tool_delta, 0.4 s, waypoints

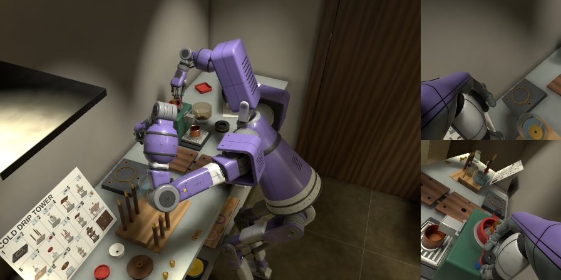R -155 1097 1710, 0 100 0, -50 0 -87, 22, tips 15 28 124, 24 65 125, 6 65 126, -10 40 66. L -232 929 1108, 0 100 0, 85 0 -52, 43, tips 15 -18 124, 24 -75 126, 6 -76 125, -10 -40 66. Base. Camera 1313, 0 64 77, 100 -1 0

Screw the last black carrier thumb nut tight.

R500499501501499535478t501516496i499492498m500491497r501500499 L500500500500500500499t500499500i500501500r500500500 B500500500
